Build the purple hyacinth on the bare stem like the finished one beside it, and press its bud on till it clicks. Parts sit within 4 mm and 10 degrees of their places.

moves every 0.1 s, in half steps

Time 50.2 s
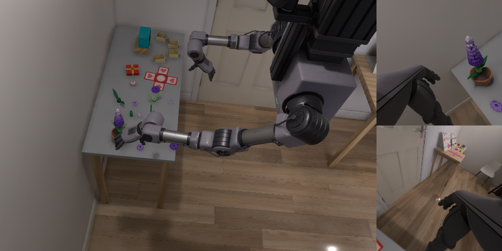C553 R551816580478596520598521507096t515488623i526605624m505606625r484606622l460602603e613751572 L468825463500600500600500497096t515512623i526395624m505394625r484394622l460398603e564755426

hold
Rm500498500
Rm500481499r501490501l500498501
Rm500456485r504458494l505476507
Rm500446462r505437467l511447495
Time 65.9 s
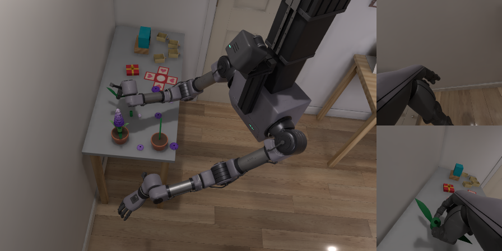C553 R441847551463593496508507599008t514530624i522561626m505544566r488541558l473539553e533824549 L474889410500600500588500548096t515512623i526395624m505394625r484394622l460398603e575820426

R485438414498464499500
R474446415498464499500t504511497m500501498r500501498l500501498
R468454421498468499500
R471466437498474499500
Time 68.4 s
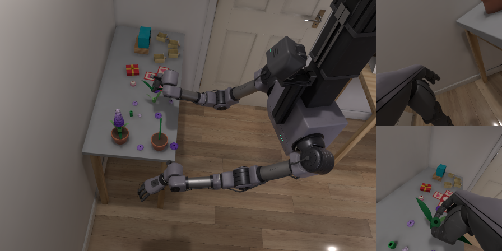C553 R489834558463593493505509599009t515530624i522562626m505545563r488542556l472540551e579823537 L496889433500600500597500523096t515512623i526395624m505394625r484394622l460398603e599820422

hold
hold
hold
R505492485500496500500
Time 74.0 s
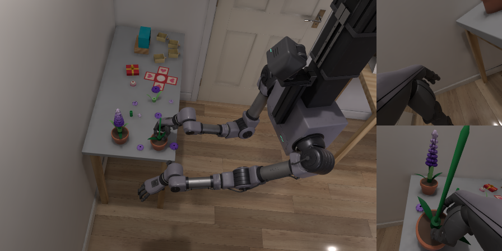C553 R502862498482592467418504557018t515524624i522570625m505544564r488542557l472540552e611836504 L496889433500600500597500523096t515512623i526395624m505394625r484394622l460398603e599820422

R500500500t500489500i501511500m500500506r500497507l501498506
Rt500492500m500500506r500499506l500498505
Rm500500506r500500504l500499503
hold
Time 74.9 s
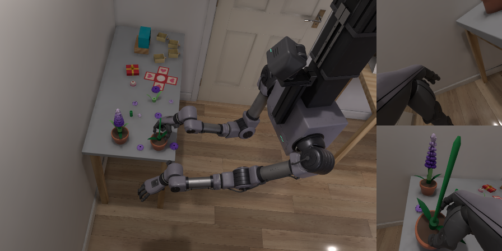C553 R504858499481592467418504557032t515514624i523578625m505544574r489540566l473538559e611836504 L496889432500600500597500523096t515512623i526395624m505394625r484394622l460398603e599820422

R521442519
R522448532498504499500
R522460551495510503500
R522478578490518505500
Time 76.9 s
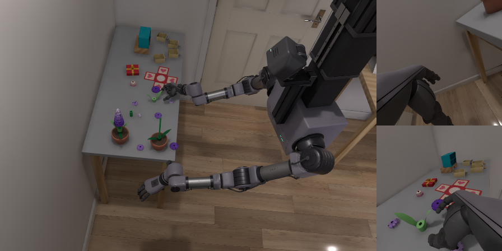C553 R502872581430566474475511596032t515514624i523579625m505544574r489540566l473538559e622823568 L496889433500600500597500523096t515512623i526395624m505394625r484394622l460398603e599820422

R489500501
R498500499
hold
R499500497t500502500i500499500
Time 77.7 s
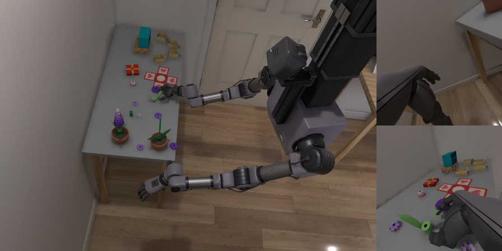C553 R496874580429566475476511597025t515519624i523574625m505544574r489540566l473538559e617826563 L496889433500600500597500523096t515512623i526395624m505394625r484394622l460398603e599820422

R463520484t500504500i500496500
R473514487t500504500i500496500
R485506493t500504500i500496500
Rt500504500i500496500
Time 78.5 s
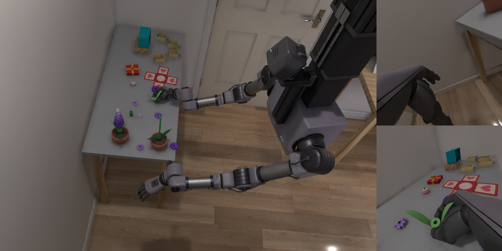C553 R490878577428565475476511597011t515528625i522564626m505544574r489540566l473538559e610829557 L496889433500600500597500523096t515512623i526395624m505394625r484394622l460398603e599820422

Rt500504498i499495498r500500499
R500498500t501509498i499491497m500500497r500500497l500500498
R504486501t501511497i499489496
R504472499m500500497r500500497l500500497
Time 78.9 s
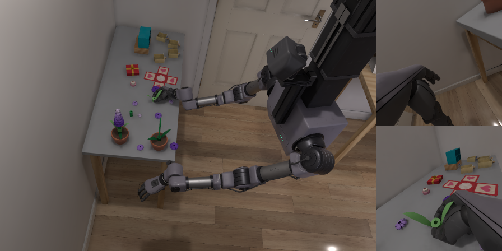C553 R490877577428565475476511597009t514529624i522562625m505544571r489540563l473538558e610828557 L496889432500600500597500523096t515512623i526395624m505394625r484394622l460398603e599820422

R505460489500494500500t502511497i499489496m500500497r500500497
R502456473500484500500i499489497m500500497l500500498
R500446458500472500500m500500497r500500497l500500498
R500438448500464500500m500500497l500500498
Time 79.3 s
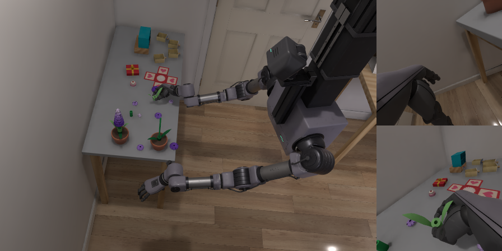C553 R491869573430565470470511595008t514530624i522562625m505544568r489540561l473538555e614827562 L496889433500600500597500523096t515512623i526395624m505394625r484394622l460398603e599820422

R499432441499462497500m500500497r500501497l500501498
R501432437499462497500
R500426433498460499500t503510498i499489496m500500497r500501498l500501498
R502426432498460499500
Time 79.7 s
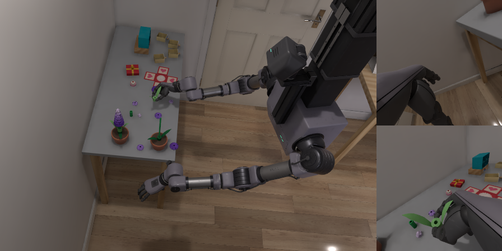C553 R492853559443566451443511581008t514530624i522562625m505544564r488541557l473539553e615822569 L496889432500600500597500523096t515512623i526395624m505394625r484394622l460398603e599820422

R503424430498460499500
R503426430500460500500m500501499r500501499l500501499
R502422425500460500500
R503422423499460497500
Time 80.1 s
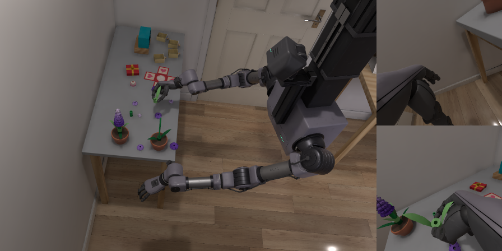C553 R493838543459566437423511563009t514530624i522561625m505545562r488542556l472540551e612816576 L496889433500600500597500523096t515512623i526395624m505394625r484394622l460398603e599820422

R503424421499460497500
R506426418498460499500
R506430418498460499500
R509434417499462497500
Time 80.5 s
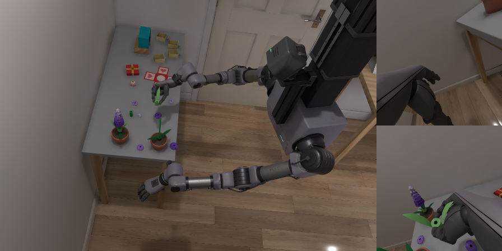C553 R495823526478566428409513539009t514530624i522561625m505545562r488543556l472540551e604814576 L496889433500600500597500523096t515512623i526395624m505394625r484394622l460398603e599820422

R510438415501462498500
R510448415501462498500
R511460416500460500500
R512476422498464499500
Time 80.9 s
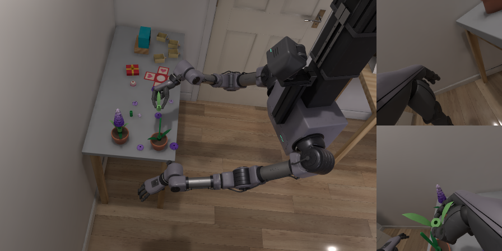C553 R498812509499566425402513513009t514530624i522561625m505545562r488543556l472540551e592818565 L496889432500600500597500523096t515512623i526395624m505394625r484394622l460398603e599820422

R511492438499472497500
R507504456501482498500t504511497l500501500
R503506478
hold
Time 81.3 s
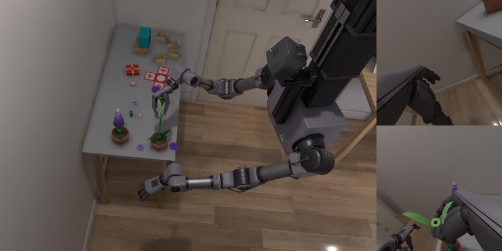C553 R500812499510566426401514499009t515530624i522562625m505545562r488543556l472540551e588821555 L496889432500600500597500523096t515512623i526395624m505394625r484394622l460398603e599820422

hold
hold
hold
hold
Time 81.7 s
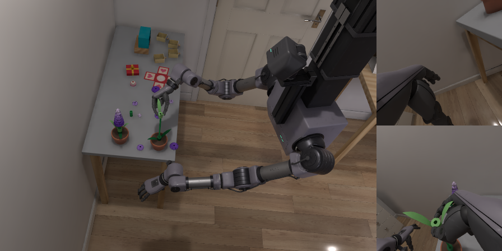C553 R500812499510566425401514499009t515530624i522562625m505545562r488543556l472541551e587821555 L496889433500600500597500523096t515512623i526395624m505394625r484394622l460398603e599820422

R502510501499500502500
R504518499499500504500
R504526499
R503530499500502500500
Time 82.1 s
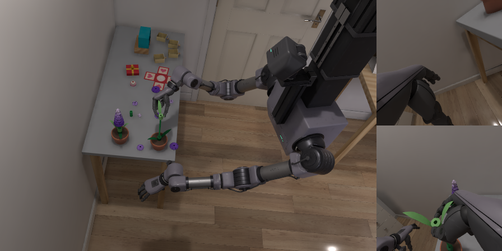C553 R501816499509566425401513499009t515530624i522562625m505545562r488543556l472541551e590822555 L497889433500600500597500523096t515512623i526395624m505394625r484394622l460398603e599820422

R500544500500506500500
R500558500500508500500
R502570501500508500500
R502576501500508500500
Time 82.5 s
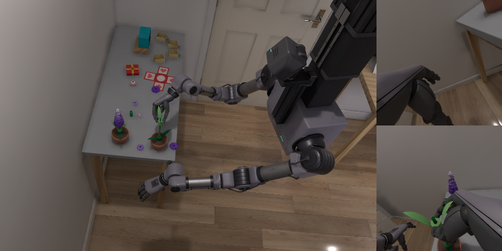C553 R501828499505566425401513504009t515530624i522562625m505545562r488543556l472541551e596827552 L496889432500600500597500523096t515512623i526395624m505394625r484394622l460398603e599820422

R503576499500510500500
R502578501500510500500
R502578501
R500578500
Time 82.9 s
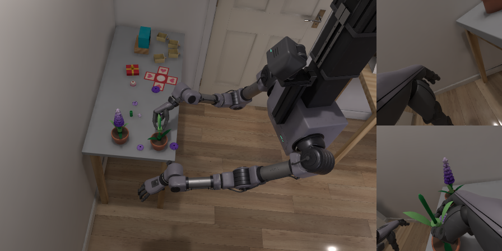C553 R501844499502566424401513509009t515530624i522562625m505545562r488543556l472541551e603831547 L497889432500600500597500523096t515512623i526395624m505394625r484394622l460398603e599820422

R498570499
R500562500
R502546501
R502530501t502510497
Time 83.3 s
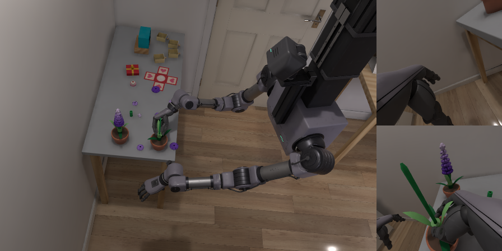C553 R501855499502565424401513509009t515530624i522562625m505545562r488543556l472541551e605833544 L496889433500600500597500523096t515512623i526395624m505394625r484394622l460398603e599820422

R500514500
hold
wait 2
Rt501505499i500495498
Rt501500500i500499500
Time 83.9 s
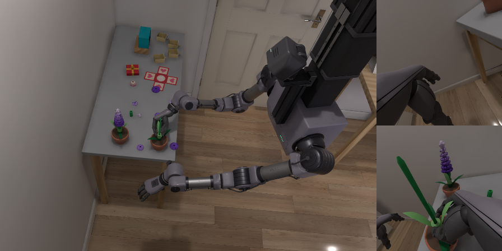C553 R501856499502566425401513509009t515530624i522562625m505545562r488543556l472541551e606833543 L496889433500600500597500523096t515512623i526395624m505394625r484394622l460398603e599820422

Rt500499500i500501500
hold
Rt500499500i500501500
Rt500499500
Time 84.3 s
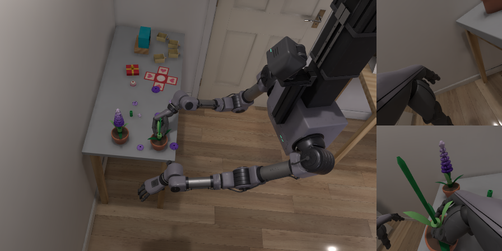C553 R501856499502566425401513509012t515528624i522564626m505545562r488543556l472541551e606833543 L496889433500600500597500523096t515512623i526395624m505394625r484394622l460398603e599820422

Rt500495500i500505500m500500501
Rt500492500i501508500m500499505r500498505l500498504
Rt500492500i501509500m500499506r500499505l500499504
Rm500500506r500500506l500499504
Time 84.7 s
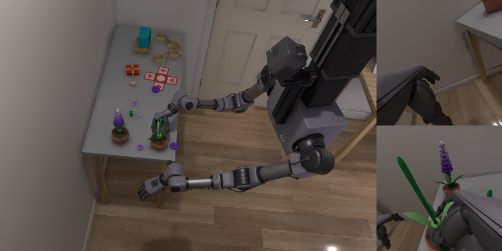C553 R501856499502566425401513509020t515522624i523570626m505544566r488541558l472539553e606833543 L496889433500600500597500523096t515512623i526395624m505394625r484394622l460398603e599820422

Rm500500506r500499505l500499504
Ri500501500m500499505r500499505l500499504
R497496510r500499503l500499503
R494486525m500500502
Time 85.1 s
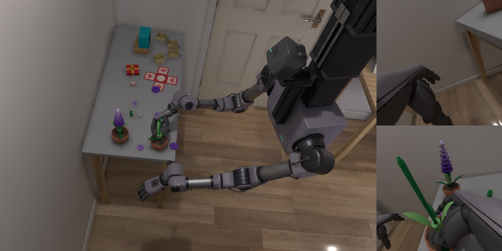C553 R501856499502566424401513509025t515519624i523574626m505543573r489540565l473538559e606833544 L496889432500600500597500523096t515512623i526395624m505394625r484394622l460398603e599820422

R491474543
R488468553
R485472554502502501500
R481482547502504501500
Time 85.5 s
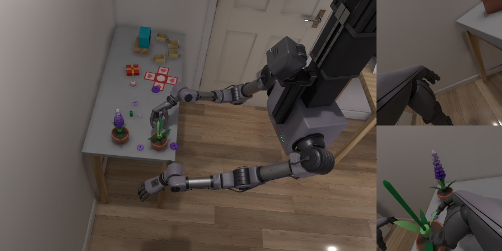C553 R498851509501566425401513510026t515519624i523574626m505544574r489540566l473538559e603828555 L496889433500600500597500523096t515512623i526395624m505394625r484394622l460398603e599820422

R471496546504510499500
R456512553511520499500
R444524560515530500500
R434528563517534499500
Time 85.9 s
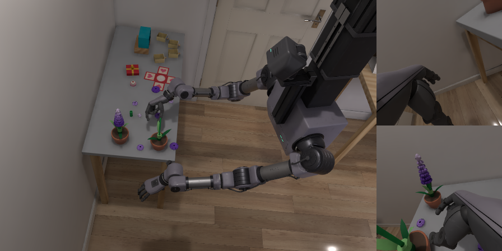C553 R490852520492571430403512523026t515519624i523574626m505544574r489540566l473538559e599826556 L496889433500600500597500523096t515512623i526395624m505394625r484394622l460398603e599820422

R431530567518534497500
R429530568518534497500
R428530570518536497500
R431526569518536495500
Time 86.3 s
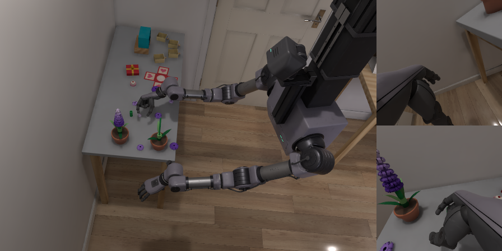C553 R475858535479578441412510546026t515519624i523574626m505544574r489540566l473538559e590825549 L496889433500600500597500523096t515512623i526395624m505394625r484394622l460398603e599820422

R436522566517534493500
R439520561517534493500
R454518548514530494500
R470516528510522495500
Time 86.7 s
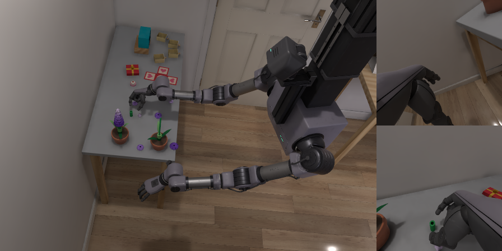C553 R463863548471585456425508565026t515519624i523574626m505544574r489540566l473538559e577820542 L496889433500600500597500523096t515512623i526395624m505394625r484394622l460398603e599820422

R483512514508512496500
R492506504504506499500
hold
R503502499
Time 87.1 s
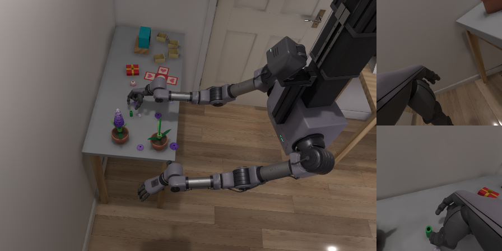C553 R460864550470586460429507570026t515519624i523574626m505544574r489540566l473538559e574818539 L496889433500600500597500523096t515512623i526395624m505394625r484394622l460398603e599820422

hold
R499510496t500503500i500497500
R493528487t500505500i499495500
R491542481
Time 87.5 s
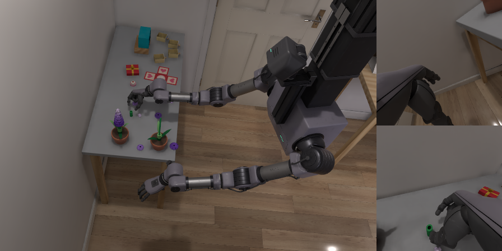C553 R460867549470586460429507570022t515521624i523572626m505544574r489540566l473538559e574818538 L496889433500600500597500523096t515512623i526395624m505394625r484394622l460398603e599820422

R491546481t500504500i500495500
R492532485t500503500i500495500
R495516494t500503500i500495500
R498504499500500500500t500504500i500495500
